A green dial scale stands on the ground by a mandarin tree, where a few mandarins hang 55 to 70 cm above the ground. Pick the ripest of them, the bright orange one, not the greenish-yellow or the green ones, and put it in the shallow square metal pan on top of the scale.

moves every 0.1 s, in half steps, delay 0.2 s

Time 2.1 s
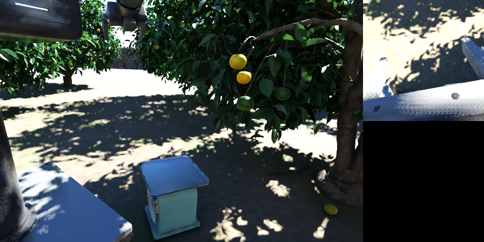C517 R448480437466554577589493545110e465351368

hold
R504500502500496494500
R511500503501488486495
R518500505498480474500
R525500507498472466496
R532500508500464456500
R541502509499456449496
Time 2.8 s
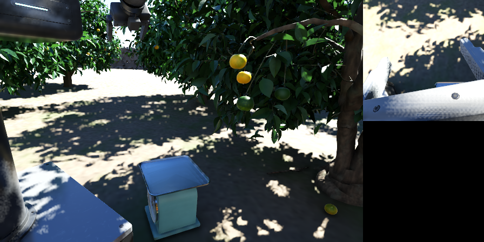C517 R451481438465560572581480555101e463349369

R542502510499452443500
R543502512499452443496
R543502512499450443500
R545502510499450443496
R545504510496448443500e469490523
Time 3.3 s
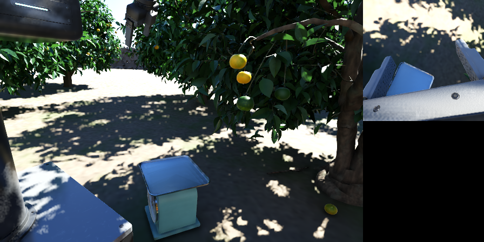C517 R461481440471576558536452580093e456345372

R545506510495448445496e469492526
R543504512492448447500
R545506507491450449497
R545506510489450450500
R544508509486450453497
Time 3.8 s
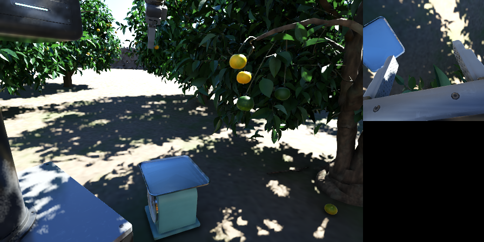C517 R472482443485588545479452585082e450343376

R545510507483450455500
R546510506480450458496
R551512505477450461500
R555514506475450461500
R565516505473448459500
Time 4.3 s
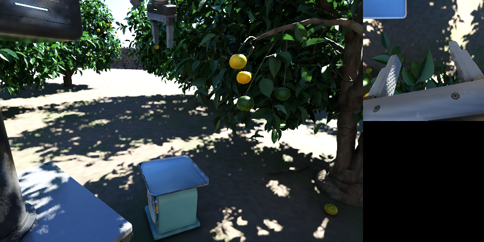C517 R485485445507596528426486566075e440345389

R571514506472448461500
R558510504477462469500
R528504501488480484500e495514518
Re517498489
Re526494478
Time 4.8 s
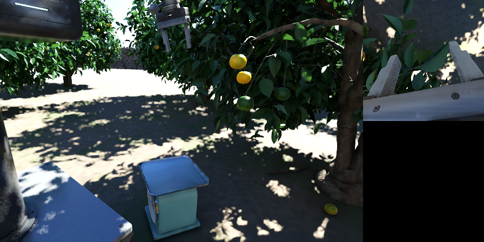C517 R498488446525596515408519535075e433352401

Re526496481
R500500500e528496480
R508500500497496497497e523500487
R537502501484480485500e498516518
R566506501469464472500e474536551
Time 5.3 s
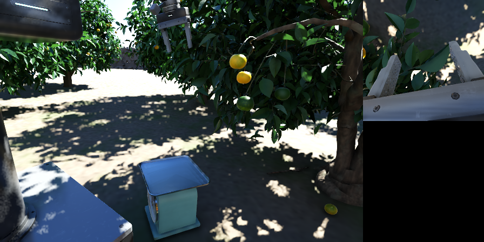C517 R499487446526595514408520534075e439351396

R583504502457456466500e462552571
R589500499452456466500e462560571
R589496499447458470500
R588494498444458472500
R584492499444462478500
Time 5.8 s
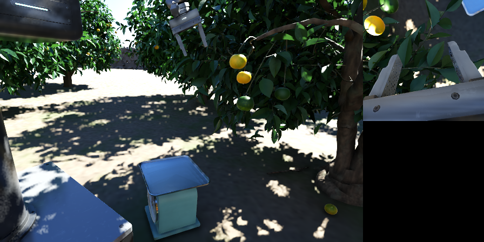C517 R518488446547588494412547489072e434363410

R575492499447466484500
R564492498454472488500
R551494499462478491500
R537494501473484495500
R525496501482490495500
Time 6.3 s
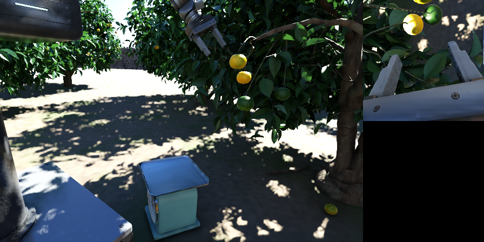C517 R536486445562574475427543447072e436377418

R513498499490496498500
hold
R501498499500500500500
hold
hold
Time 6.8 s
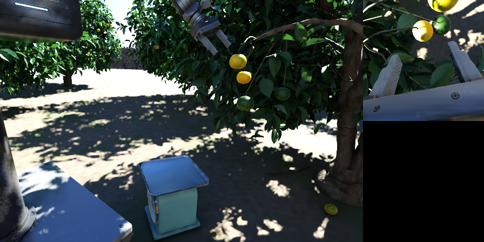C517 R539486445565571471430539440072e437380419

R506508497
R516520494
R532538490
R543552490
R551562491
R553566492
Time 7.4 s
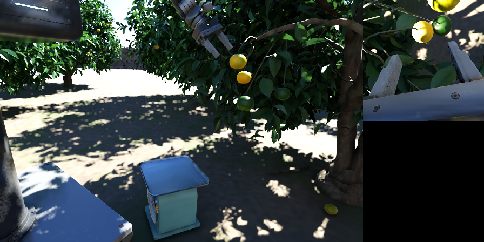C517 R544491444565571471430539440072e442387419

R556564487
R556562481
R549554479
R537542482
R526526490
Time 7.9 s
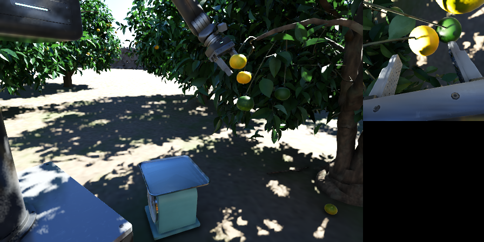C517 R557507441564571471430539440072e454403418

R517518492
R513512496
R507510496
R504504499
hold
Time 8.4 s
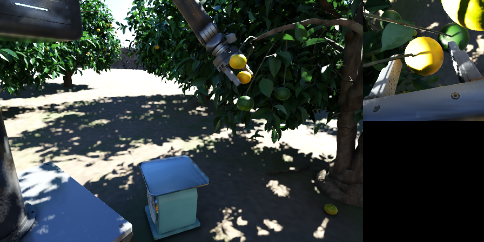C517 R563513438565571471430539440072e457408416

R500498500500500500494
hold
hold
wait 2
R500500500500500500494
hold
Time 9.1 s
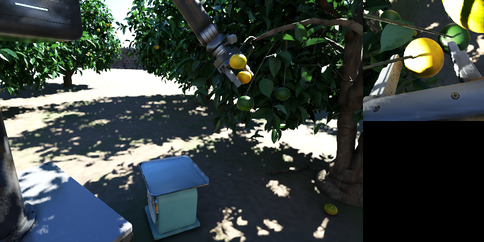C517 R563513438565571471430539440066e457408416

R500500500500500500494
hold
R500498500500500500494
hold
R501498501501500499494
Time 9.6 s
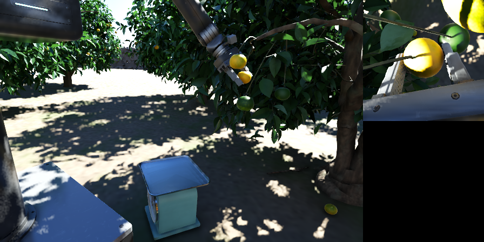C517 R563514438564571471430539440053e457408416

hold
R501498501500500500494
hold
R500502500500500500504
R499510499
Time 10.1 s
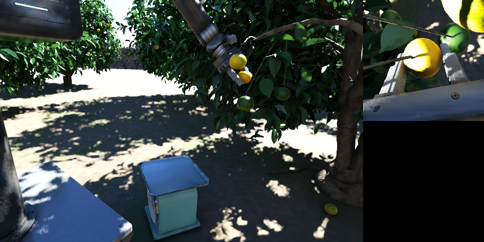C517 R563513438565571471430539440050e458408416

R497514500
R497512500
R494508500
R492504500
R490500501
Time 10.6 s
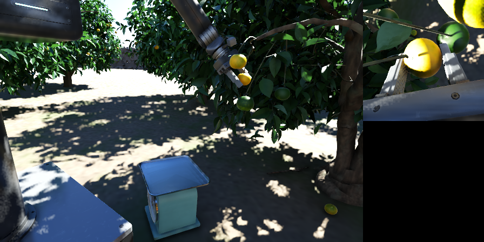C517 R563516438565571471430540440049e457410417

hold
hold
hold
hold
Re512494492
Re525486480
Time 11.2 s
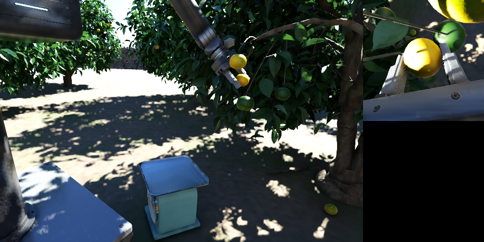C517 R561516438565571471430540440049e456410417

Re536482472
Re538484467
Re539486466
R499500501e540490463
R496494504e534486469
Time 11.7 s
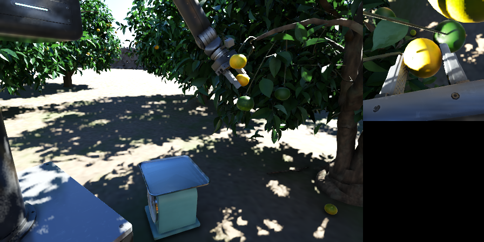C517 R561516438565571471430540440049e464406411

R487482507
R477466510500498500500
R463456513
R451448512500498503500
R432450506500496506500
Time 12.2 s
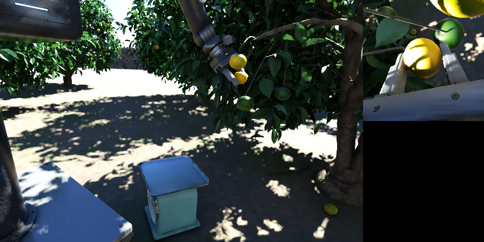C517 R558512440565570472431540440049e466399407

R420466496500490508500
R414502478498484513500
R418540464499480517500
R427566456498478518500
R434578455498476518500
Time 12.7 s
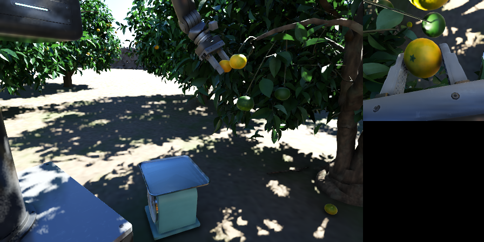C517 R540506438562575477434535434049e458383408

R441586457498474518500
R446590460498472515500
R450594467497472514500
R451598474497472514500e483560535
R457600483495470513500e503566521
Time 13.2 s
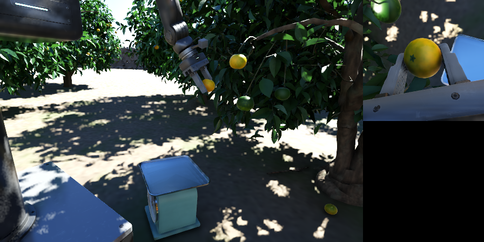C517 R524527428554583489446525419049e454389413

R458604490495470510500e527570502
R460606498495470507500
R462606506495470507500
R461606514495470507500
R461606520496472504500e514594501
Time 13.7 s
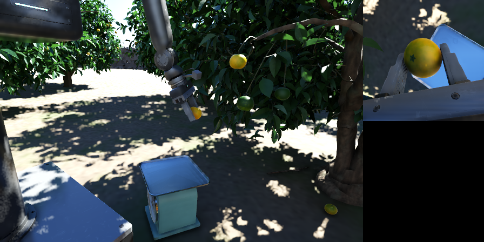C517 R514553425548588498466517407049e460408414

R460608521497476503500e500598506
R458608522497478503500
R458608522497480503500
R461604523497484500500
R465598518497488500500e466600504
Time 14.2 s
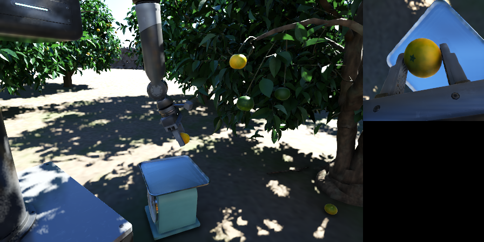C517 R505578429545589504485512402049e461428415

R473586515499492501500e466590502
R481572509500494500500e470574497
R486556505e476560495
R490540504500498500500
R494524503
